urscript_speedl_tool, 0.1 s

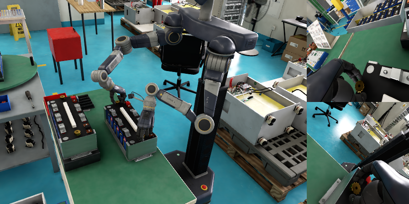R -169 826 1237, 1 100 -2, 79 1 61, 29, tips 15 24 125, 24 68 126, 7 68 126, -10 40 66, -21 39 60. L -10 827 940, 0 100 0, 22 0 98, 30, tips 15 -24 125, 24 -69 126, 7 -68 126, -10 -40 66, -21 -39 59. Base. Camera 962, 3 55 83, 100 -6 0

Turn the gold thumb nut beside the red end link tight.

speedl(in_tool([-0.004, -0.002, 0.001, -0.01, 0.00, 0.04]), a=5) # right
rq_move(197) # right
set_thumb([0.000, 0.000, 0.000]) # right
set_index([0.000, 0.000, 0.000]) # right
set_middle([0.000, 0.000, 0.000]) # right
set_ring([0.000, 0.000, 0.000]) # right
set_little([0.000, 0.000, 0.000]) # right
speedl(in_tool([0.000, 0.000, 0.000, 0.00, 0.00, 0.03]), a=5) # left
rq_move(194) # left
set_thumb([0.001, -0.009, -0.005]) # left
set_index([0.000, 0.000, 0.000]) # left
set_middle([0.000, 0.000, 0.000]) # left
set_ring([0.000, 0.000, 0.000]) # left
set_little([0.000, 0.000, 0.000]) # left
set_base([0.000, 0.000, 0.00])
